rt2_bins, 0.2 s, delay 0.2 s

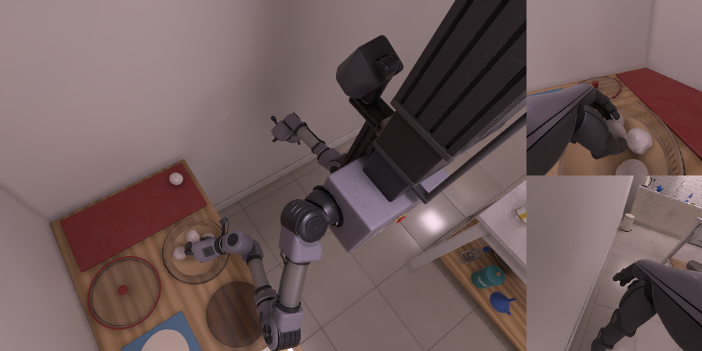R 562 -171 824, 31 6 -95, -14 -98 -11, 96, tips 15 -12 123, 26 105 124, 5 106 125, -16 106 122, -40 102 103. L 271 461 952, 52 4 -85, -5 -100 -8, 34, tips 15 -22 125, 23 -70 125, 5 -72 125, -11 -40 63, -27 -38 57. Base. Camera -132 549 2242, 35 -32 -88, -54 -84 8

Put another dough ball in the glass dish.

0 128 128 128 128 128 128 0 128 128 128 128 128 128 128 128 128 128 128 128 128 128 128 123 127 105 128 129 127 174 128 128 128 128 128 128 128 128 128 128 128 129 128 128 128 128 128 128
